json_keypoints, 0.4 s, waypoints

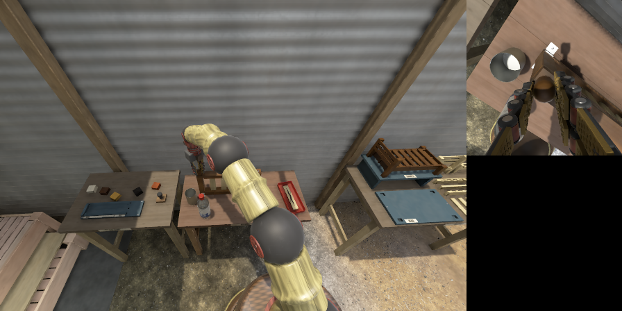R 751 274 236, 0 1 -100, 57 -82 0, 26. Camera 60 183 1082, 67 -11 -73, -15 -99 0
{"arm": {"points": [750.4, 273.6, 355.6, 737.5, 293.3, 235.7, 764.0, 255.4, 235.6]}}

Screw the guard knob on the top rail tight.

{"arm": {"points": [750.4, 274.4, 355.6, 734.0, 297.8, 235.5, 768.4, 251.9, 235.6]}}
